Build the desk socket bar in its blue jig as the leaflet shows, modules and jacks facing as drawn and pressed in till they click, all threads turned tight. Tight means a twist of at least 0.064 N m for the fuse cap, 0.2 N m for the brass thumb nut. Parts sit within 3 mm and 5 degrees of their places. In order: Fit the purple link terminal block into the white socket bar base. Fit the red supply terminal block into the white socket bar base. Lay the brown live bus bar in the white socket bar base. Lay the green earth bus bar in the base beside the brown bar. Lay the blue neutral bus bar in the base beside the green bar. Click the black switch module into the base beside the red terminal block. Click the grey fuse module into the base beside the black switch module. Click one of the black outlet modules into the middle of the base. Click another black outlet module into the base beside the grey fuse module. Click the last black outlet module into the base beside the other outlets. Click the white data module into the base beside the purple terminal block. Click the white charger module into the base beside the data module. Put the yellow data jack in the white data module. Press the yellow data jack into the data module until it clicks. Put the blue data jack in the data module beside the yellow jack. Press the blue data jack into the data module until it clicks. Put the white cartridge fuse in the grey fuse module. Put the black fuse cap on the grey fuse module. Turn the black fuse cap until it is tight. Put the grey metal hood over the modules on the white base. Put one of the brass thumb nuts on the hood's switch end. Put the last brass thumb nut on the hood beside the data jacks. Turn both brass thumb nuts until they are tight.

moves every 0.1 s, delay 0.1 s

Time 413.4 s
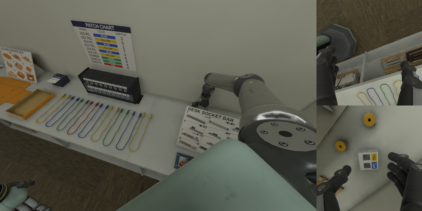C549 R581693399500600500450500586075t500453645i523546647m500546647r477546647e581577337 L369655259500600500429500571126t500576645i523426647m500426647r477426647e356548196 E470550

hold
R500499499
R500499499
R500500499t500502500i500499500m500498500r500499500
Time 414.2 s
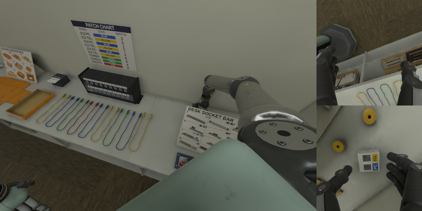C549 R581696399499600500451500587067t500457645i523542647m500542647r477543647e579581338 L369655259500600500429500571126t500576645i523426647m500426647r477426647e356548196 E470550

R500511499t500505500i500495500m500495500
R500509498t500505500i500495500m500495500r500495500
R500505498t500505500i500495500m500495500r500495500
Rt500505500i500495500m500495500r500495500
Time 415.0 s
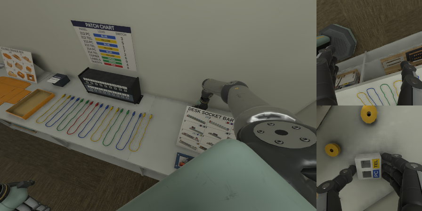C549 R581701399499600500451500587048t500466645i523532647m500531647r477532647e574585338 L369655259500600500429500571126t500576645i523426647m500426647r477426647e356548196 E470550

Rt500500499i500499500m500499500r500494500
Rt500506499i500497499m500497499r500497499
Rt500517496i500492498m500492498r500492498
Rt500528491i500487496m500487496r500488496
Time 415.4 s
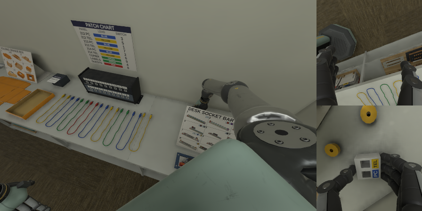C549 R581701399499600500451500587045t500467645i523529647m500529647r477529647e574585338 L369655259500600500429500571126t500576645i523426647m500426647r477426647e356548196 E470550

Rt500529490i500486496m500487496r500487496
Ri500485496m500485496r500485496
R499498498
hold
hold
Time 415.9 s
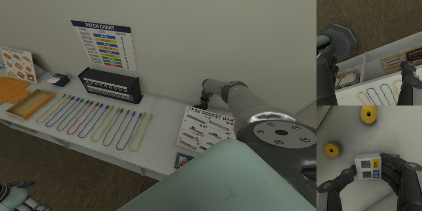C549 R581701399499600500451500587043t500469645i523529646m500529646r477529647e574584338 L369655259500600500429500571126t500576645i523426647m500426647r477426647e356548196 E470550

hold
R499486498
R495474498500499500500
R479468498500490500500e517473504
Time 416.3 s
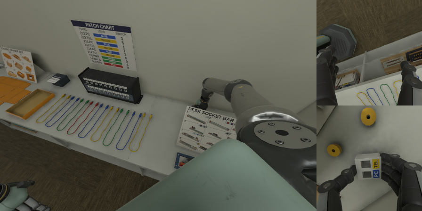C549 R580695399500600500451499587043t500469645i523529646m500529646r477529647e580580337 L369655259500600500429500571126t500576645i523426647m500426647r477426647e356548195 E470550

R459470497500479500500
R446469497500473500500
R441470497499471500500
R439471497499471500500
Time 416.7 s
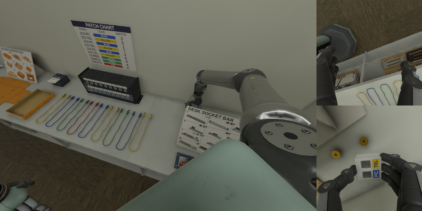C549 R555681399499600500419500559043t500469645i523529646m500529646r477529647e581570340 L369655260500600500429500571126t500576645i523426647m500426647r477426647e356548196 E470550

R440472496500471500500
R444471490500469500500
R448470483500468500500e484482509
R457470473500464500500
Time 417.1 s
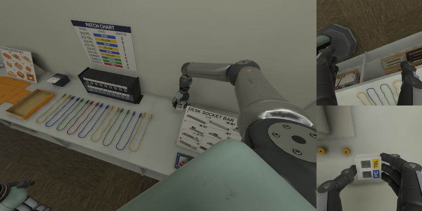C549 R531669394500600500401500515043t500469645i523529646m500529646r477529647e575563344 L370655259500600500429500571126t500576645i523426647m500426647r477426647e356548195 E470550

R466471463499460500500
R475472453499458500500
R482473447499458500500
R489476444499458500500
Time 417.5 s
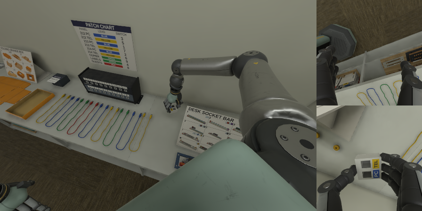C549 R521658376501600500408500460043t500469645i523529646m500529646r477529647e579556343 L370655259500600500429500571126t500576645i523426647m500426647r477426647e356548195 E470550

R494481443499457500500e513490495
R503490445499457500500e514493494
R512499447499457500500e519497491
R524510450499457500500e524503487
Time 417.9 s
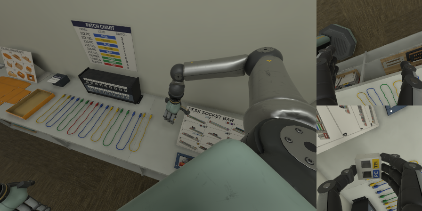C549 R521654353501600500452500412043t500469645i523529646m500529646r477529647e587553340 L370655259500600500429500571126t500576645i523426647m500426647r477426647e356548196 E470550

R532518454499458500500e529507483
R536523456499459500500e530507481
R536523460499462501500
R529519468499470500500
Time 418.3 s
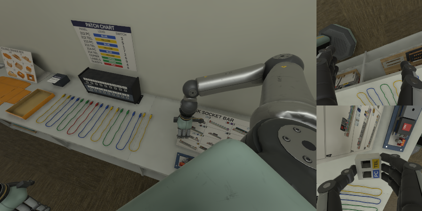C549 R537664332501600500516499401043t500469644i523529646m500529646r477529647e599556332 L369655260500600500429500571126t500576645i523426647m500426647r477426647e356548196 E470550

R521513477500479500500
R510506489500489500500
hold
hold
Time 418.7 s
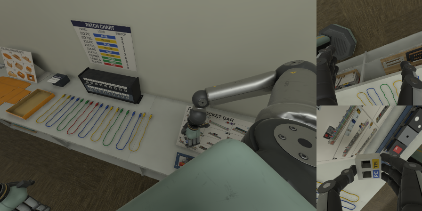C549 R541666328501600500531499405043t500469644i523529646m500529646r477529647e604557328 L369655260500600500429500571126t500576645i523426647m500426647r477426647e356548196 E470550

hold
hold
hold
R501500499
hold
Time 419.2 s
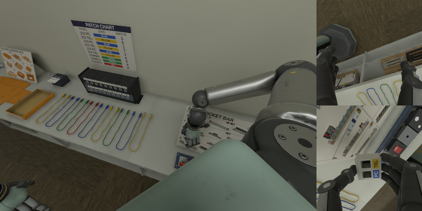C549 R541666328501600500530499405043t500469644i523529646m500529646r477529647e603557328 L369655260500600500429500571126t500576645i523426647m500426647r477426647e356548196 E470550

R501500500
hold
hold
hold
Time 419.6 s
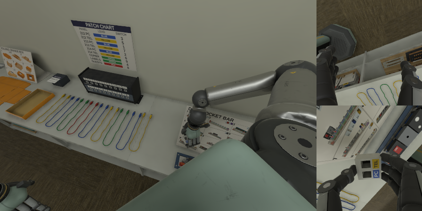C549 R541667328501600500530499405043t500469644i523529646m500529646r477529647e604557328 L369655260500600500429500571126t500576645i523426647m500426647r477426647e356548196 E470550

B499500497
B498498488
B496496475
B493494463
B490493451
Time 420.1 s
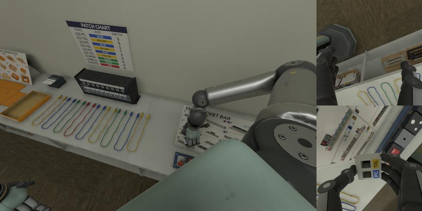C549 R541666328502600500530499405043t500469644i523529646m500529646r477529647e607557326 L370655260501600500429500571126t500576645i523426647m500426647r477426647e357548198 E470550

B489492441
B488491434
B487490429
B486489425
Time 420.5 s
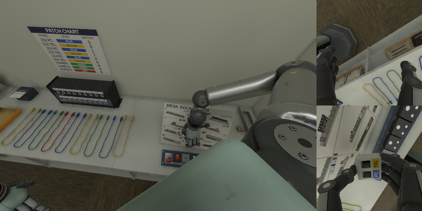C549 R541667328502600500530499405043t500469644i523529646m500529646r477529647e608557324 L369655259500600500429500571126t500576645i523426647m500426647r477426647e356548200 E470550

B486489425
B486489426
B487491432
B488492439
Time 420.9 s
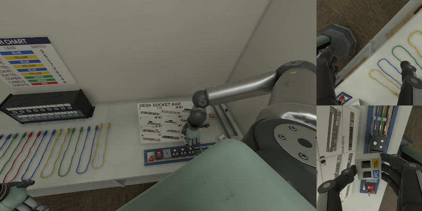C549 R541667328501600500530499405043t500469644i523529646m500529646r477529647e607557325 L369655259500600500429500571126t500576645i523426647m500426647r477426647e356548199 E470550

B490492446
B492494458
B495496470
R499499499 B497498484
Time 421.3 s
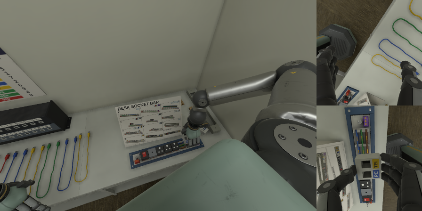C549 R541667328501600500530499405043t500469644i523529646m500529646r477529647e604557327 L369655260500600500429500571126t500576645i523426647m500426647r477426647e355548197 E470550

hold
hold
hold
hold
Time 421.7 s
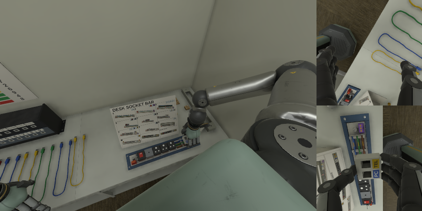C549 R541667328501600500530499405043t500469644i523529646m500529646r477529647e604557328 L369655260500600500429500571126t500576645i523426647m500426647r477426647e356548196 E470550

hold
hold
R503507506
R505515514
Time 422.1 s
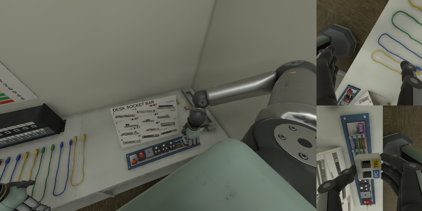C549 R541668329501600500530499405043t500469644i523529646m500529646r477529647e603558328 L369655260500600500429500571126t500576645i523426647m500426647r477426647e356548196 E470550

R507524520
R508530523501499501500
R507530517
R505524509
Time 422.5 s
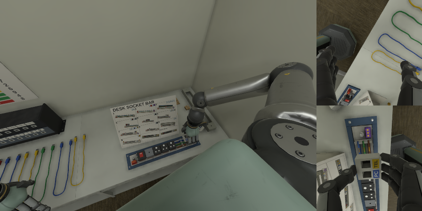C549 R544678337501600500531500405043t500469644i523529646m500529646r477529647e601561329 L369655260500600500429500571126t500576645i523426647m500426647r477426647e356548196 E470550

R502520504
R501517502
R500510500
R501503499500500500500
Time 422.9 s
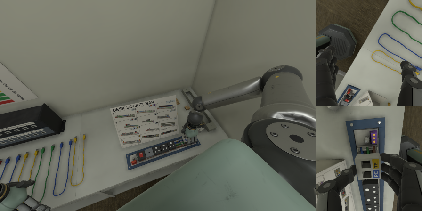C549 R545687339501600500531500405043t500469644i523529646m500529646r477529647e599564331 L369655260500600500429500571126t500576645i523426647m500426647r477426647e356548196 E470550

hold
hold
R499503499
R498508500
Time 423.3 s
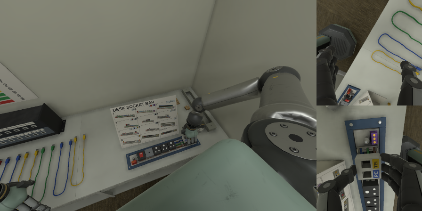C549 R545689339501600500531500405043t500469644i523529646m500529646r477529647e598564331 L369655260500600500429500571126t500576645i523426647m500426647r477426647e356548196 E470550

R499512500
R500512500
R500510499
R500508499e493501505
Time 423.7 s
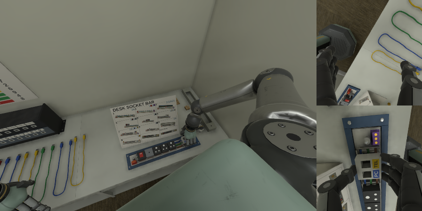C549 R544693339501600500531500405043t500469644i523529646m500529646r477529647e596567332 L369655260500600500429500571126t500576645i523426647m500426647r477426647e356548196 E470550

R501507499e494501504
R500505500
hold
R500500499
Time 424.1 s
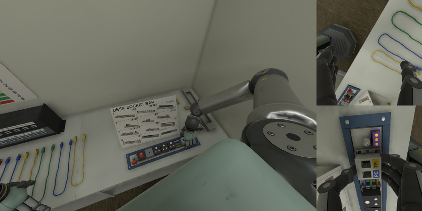C549 R544696340501600500531500405043t500469644i523529646m500529646r477529647e594568333 L369655260500600500429500571126t500576645i523426647m500426647r477426647e356548196 E470550

hold
hold
R501503499
R501506499
R501508499
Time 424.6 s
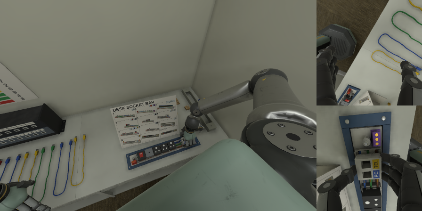C549 R544697340501600500531500405043t500469644i523529646m500529646r477529647e594568334 L369655260500600500429500571126t500576645i523426647m500426647r477426647e356548196 E470550

R501511499
hold
hold
hold
R501502499t500514497i500492499m500493499r500492499
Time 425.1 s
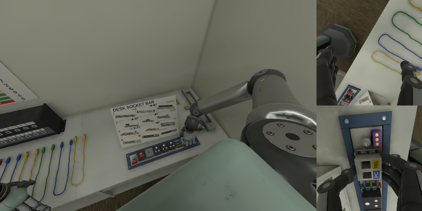C549 R544697340501600500531500405043t500469644i523529646m500529646r477529646e593569335 L369655260500600500429500571126t500576645i523426647m500426647r477426647e356548197 E470550

R502497499t500499500i500499500m500499500r500499500
R501496499i500501500m500501500r500501500
hold
R501497499t500500499i500501500m500501500r500501500
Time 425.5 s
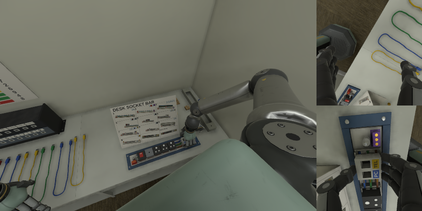C549 R544696339501600500531499405047t500466644i523531646m500531646r477531647e594568333 L369655260500600500429500571126t500576645i523426647m500426647r477426647e356548196 E470550

Ri500501500m500501500r500501500
Rt500496500i500505500m500505500r500505500
Rt500494500i500506500m500506500r500507500
Rt500493501i500506500
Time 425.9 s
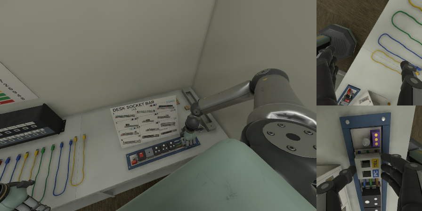C549 R544696340501600500531500405051t500464644i523533646m500533646r477533647e594568333 L369655260500600500429500571126t500576645i523426647m500426647r477426647e356548196 E470550

Rt500499501i500501500m500501500r500501500
R500492499t500498501i500503500m500503501r500502500
R501479500t500496500i500506500m500506500r500505500
R508474506500508500500
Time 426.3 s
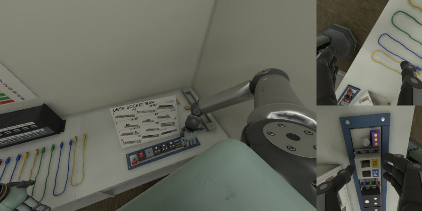C549 R545691340501600500531500405060t500460645i523538646m500538647r477538647e596566332 L369655260500600500429500571126t500576645i523426647m500426647r477426647e356548196 E470550

R519478515500520500500m500504500
R530486524500531500500m500502500
R538494531500539501500
R542499534500543501500r500501500
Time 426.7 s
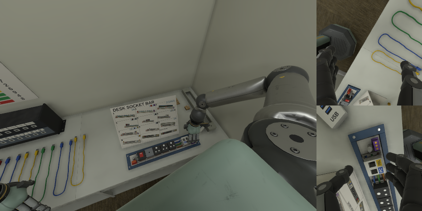C549 R554685348501600500496500400067t500457645i523542646m500542646r477542647e605561326 L369655260500600500429500571126t500576645i523426647m500426647r477426647e356548196 E470550

R541500534500543500500
R537502532500541500500
R532506526500536500500
R522512518501526500500
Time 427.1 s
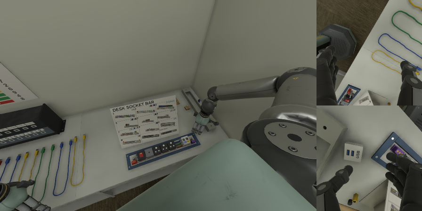C549 R573686363500600500433499426068t500457645i523542646m500542646r477542647e607561323 L369655260500600500429500571126t500576645i523426647m500426647r477426647e356548196 E470550

R512518509e490506509
R505516503500502499500
hold
hold
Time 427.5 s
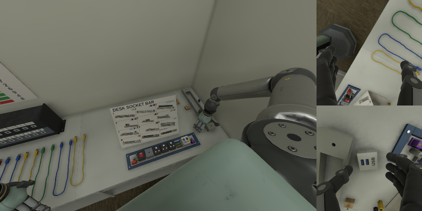C549 R576692366500600500426500433068t500457645i523542646m500542646r477542647e604563326 L369655260500600500429500571126t500576645i523426647m500426647r477426647e356548196 E470550

R500499498
hold
R500493499t500496500i500503500m500504500r500504500
R500483499i500504500
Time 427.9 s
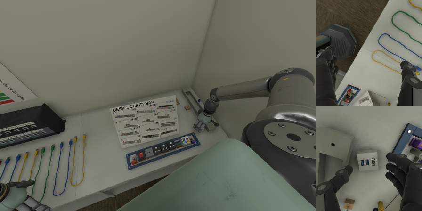C549 R576692366500600500426500433068t500457645i523542646m500542646r477542647e605562326 L369655260500600500429500571126t500576645i523426647m500426647r477426647e356548196 E470550

R501483500501498500500
R501493501501494500500i500502500
R501506501500494500500
R501515500
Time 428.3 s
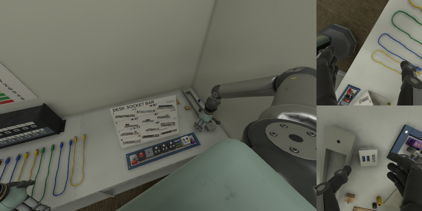C549 R576687367500600501430501429075t500453645i523546646m500546646r477546647e606561325 L369655260500600500429500571126t500576645i523426647m500426647r477426647e356548196 E470550

R501514499500499500500
R500506500
hold
hold
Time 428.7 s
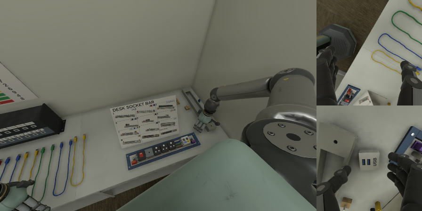C549 R576692366500600500431500428075t500453645i523546646m500546646r477546647e604563326 L369655260500600500429500571126t500576645i523426647m500426647r477426647e356548196 E470550

hold
hold
hold
R499499499
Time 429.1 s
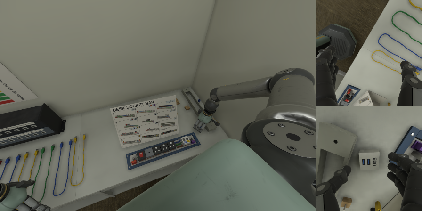C549 R576692367500600500431501428075t500453645i523546646m500546646r477546647e604563326 L369655260500600500429500571126t500576645i523426647m500426647r477426647e356548196 E470550

R499499499
hold
hold
R500502499500501501500t500503500i500498500m500498500r500498500
R500504499499503501500t500506500i500494500m500494500r500495500
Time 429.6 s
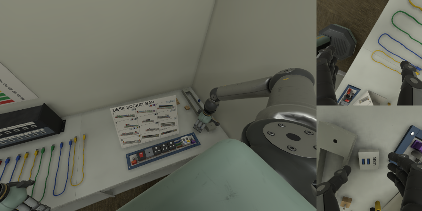C549 R576693367500600500431500428075t500453645i523546646m500546646r477546647e604563326 L369655260500600500429500571126t500576645i523426647m500426647r477426647e356548196 E470550

R500505499499503500500i500491500m500491500r500491500
R500506499500503500500t500505500i500495500m500495500r500495500
R500507499t500505500i500495500m500495500r500495500
R500507498500501500500t500505500i500496500m500496500r500496500
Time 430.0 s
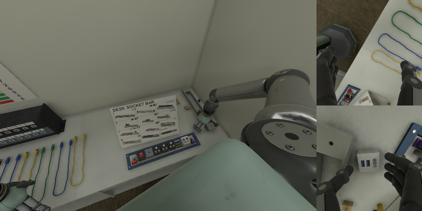C549 R576696367499600500428499431062t500459645i523539646m500539646r477539647e603565327 L369655260500600500429500571126t500576645i523426647m500426647r477426647e356548196 E470550

R500507499500501500500t500502500i500499500m500499500r500498500
R500508499t500512498i500494499m500494499r500493499
R500509499t500502500i500499500m500499500r500498500
R500508499t500508500i500495500m500495500r500495500
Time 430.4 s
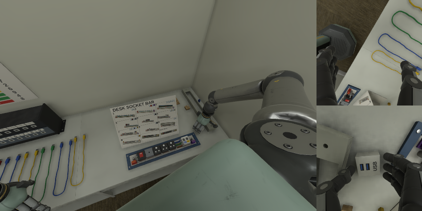C549 R576700367499600500427499432051t500466644i523534646m500534646r477534646e601567328 L369655260500600500429500571126t500576645i523426647m500426647r477426647e356548196 E470550

Rt500497501i500501501m500501501r500501500
hold
Ri500502500m500502500r500502500
hold
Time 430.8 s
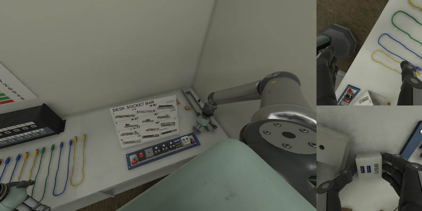C549 R576701366499600500427499432054t500464645i523535647m500535647r477535646e600568329 L369655260500600500429500571126t500576645i523426647m500426647r477426647e356548196 E470550

Rt500502500i500498500m500498500r500498500
Rt500505500i500495500m500495500r500495500
R501500499
Rt500505500i500495500m500495500r500495500
Rt500501500i500495500m500495500r500495500
R500499499t500505499i500497500m500497500r500498500
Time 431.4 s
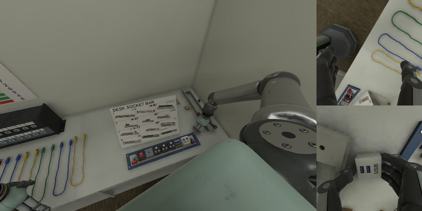C549 R576701366499600500427499432046t500466645i523530647m500530647r477530647e600568329 L369655260500600500429500571126t500576645i523426647m500426647r477426647e356548196 E470550

Rt500516496i500493499m500493499r500493499
Rt500527491i500489497m500489497r500489497
Rt500528490i500487496m500487496r500487496
Rt500528490i500485496m500485496r500485496
Rt500527491
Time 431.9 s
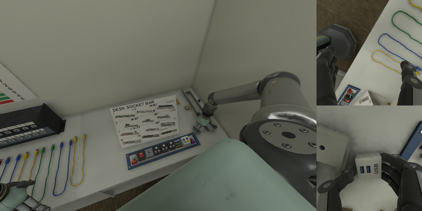C549 R576701366499600500427499432043t500469644i523530647m500530647r477530646e600568329 L369655260500600500429500571126t500576645i523426647m500426647r477426647e356548196 E470550

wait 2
R500487499
R500474499
R497465497
R491463492500497500500
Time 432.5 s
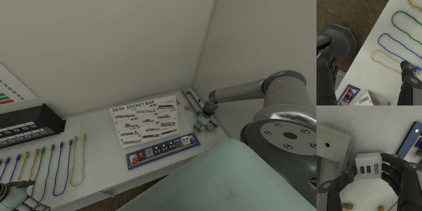C549 R575692366499600500427499432043t500469644i523530647m500530647r477530646e605563325 L369655259500600500429500571126t500576645i523426647m500426647r477426647e356548196 E470550

R477470483500484500500
R463480473500470500500
R454490466500462500500e491498509
R449497463499461500500
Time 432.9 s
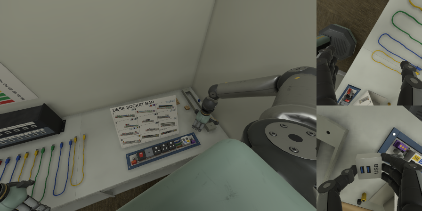C549 R561683356500600500458500409043t500469644i523530647m500530647r477530646e606560325 L369655260500600500429500571126t500576645i523426647m500426647r477426647e356548196 E470550

R449499463499462500500
R449500462499461500500
R454500465500464500500
R461503470500469500500
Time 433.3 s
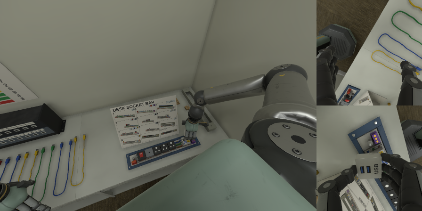C549 R539683341500600499514499401043t500469644i523530647m500530647r477530646e596563333 L369655260500600500429500571126t500576645i523426647m500426647r477426647e356548196 E470550

R476510481500481500500
R489514491500493500500e483508509
R497510497e490504505
Re496501502
